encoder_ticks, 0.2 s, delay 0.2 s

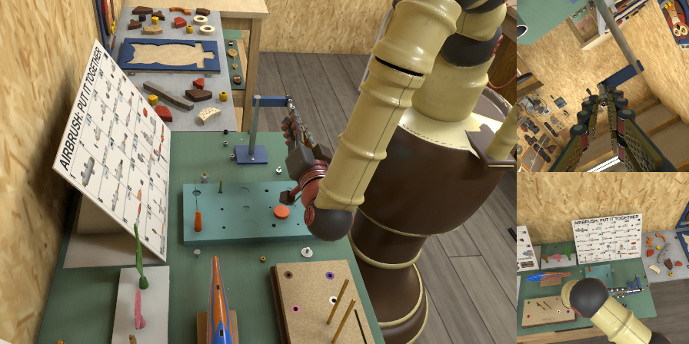R joints -46 45 20 97 -49 102 -164, 431 121 170, 6 -100 0, 87 5 50, 12. Torso joints 255. Base. Camera 634 854 713, -13 -72 -68, -99 9 10
1526,2556,2278,3147,1492,3210,185,12,255,0,0,2048

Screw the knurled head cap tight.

1527,2542,2307,3128,1490,3215,578,9,255,0,0,2048
